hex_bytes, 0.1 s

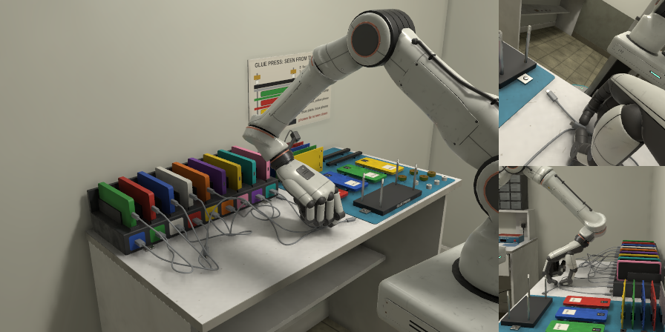R 178 567 1109, 15 98 10, 74 -5 -67, 0, tips 24 53 154, 26 80 155, 9 63 93, -14 59 83, -31 58 75. Base. Camera 572, -1 34 94, 100 2 0

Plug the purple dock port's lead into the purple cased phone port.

7FD8067D9800800800FFF8008008008008008008008008008028057F0800800800800800800
